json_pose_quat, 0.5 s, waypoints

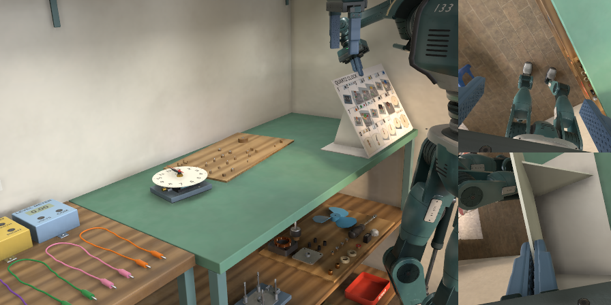R 77 -573 256, -7 58 -81, 60 -63 -50, 3. L 392 140 450, 0 0 -100, 0 -100 0, 110. Base. Camera 752 1162 571, -9 -94 -32, -99 11 -5
{"right": {"position": [0.077, -0.573, 0.256], "rotation": [0.299, -0.900, -0.311, -0.064], "gripper": 0.003}, "left": {"position": [0.392, 0.140, 0.450], "rotation": [0.000, 1.000, 0.000, 0.000], "gripper": 0.110}, "base": [0.000, 0.000, 0.000]}

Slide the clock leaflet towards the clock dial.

{"right": {"position": [0.218, -0.448, 0.266], "rotation": [0.301, -0.901, -0.306, -0.064], "gripper": 0.002}}
